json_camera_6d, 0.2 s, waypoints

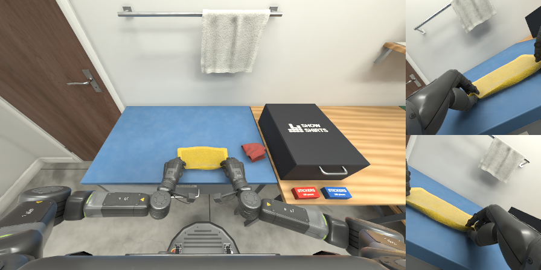R 105 151 656, -18 11 98, 0 -99 11, 0, tips 19 41 123, 29 53 126, 5 52 125, -12 56 120, -27 53 109. L -96 151 654, 17 11 98, 1 99 -11, 0, tips 12 -42 123, 22 -54 127, 3 -56 125, -12 -50 120, -27 -49 109. Base. Head 0 48. Camera 773, 0 -66 -75
{"right": {"position": [0.105, 0.151, 0.656], "rotation": [-0.984, -0.018, -0.177, -0.001, -0.994, 0.110], "gripper": 0.000, "thumb": [0.019, 0.041, 0.123], "index": [0.029, 0.053, 0.126], "middle": [0.005, 0.052, 0.125], "ring": [-0.012, 0.056, 0.120], "little": [-0.027, 0.053, 0.109]}, "left": {"position": [-0.096, 0.151, 0.654], "rotation": [0.985, -0.025, -0.172, 0.006, 0.994, -0.110], "gripper": 0.000, "thumb": [0.012, -0.042, 0.123], "index": [0.022, -0.054, 0.127], "middle": [0.003, -0.056, 0.125], "ring": [-0.012, -0.050, 0.120], "little": [-0.027, -0.049, 0.109]}, "base": [0.000, 0.000, 0.000], "head": [-0.002, 0.838]}

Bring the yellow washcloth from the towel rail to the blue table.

{"right": {"position": [0.105, 0.152, 0.658], "rotation": [-0.984, -0.018, -0.177, -0.002, -0.994, 0.111], "gripper": 0.000, "thumb": [0.020, 0.071, 0.107], "index": [0.019, 0.036, 0.117], "middle": [0.005, 0.044, 0.120], "ring": [-0.012, 0.057, 0.120], "little": [-0.028, 0.053, 0.109]}, "left": {"position": [-0.096, 0.151, 0.655], "rotation": [0.985, -0.025, -0.172, 0.006, 0.994, -0.111], "gripper": 0.000, "thumb": [0.019, -0.072, 0.107], "index": [0.019, -0.032, 0.117], "middle": [0.004, -0.046, 0.120], "ring": [-0.012, -0.049, 0.119], "little": [-0.027, -0.049, 0.109]}, "base": [0.000, 0.000, 0.000], "head": [-0.002, 0.838]}
